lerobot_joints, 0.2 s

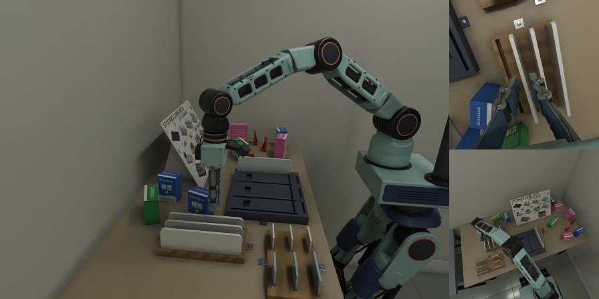R joints -17 51 20 65 -16 67 37, 587 293 115, 0 1 -100, 0 100 1, 20. Torso joints 391. Base. Camera 477 1084 570, 10 -93 -35, -99 -11 2
{"j1.pos": -17.1, "j2.pos": 51.0, "j3.pos": 20.0, "j4.pos": 64.7, "j5.pos": -16.4, "j6.pos": 66.9, "j7.pos": 36.8, "grip.pos": 15, "t1.pos": 391.1, "forward.pos": 0.0, "left.pos": 0.0, "turn_left.pos": 0.0}

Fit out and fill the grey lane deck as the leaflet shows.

{"j1.pos": -16.9, "j2.pos": 50.8, "j3.pos": 20.1, "j4.pos": 65.1, "j5.pos": -16.4, "j6.pos": 66.4, "j7.pos": 36.7, "grip.pos": 15, "t1.pos": 391.1, "forward.pos": 0.0, "left.pos": -0.3, "turn_left.pos": 0.0}
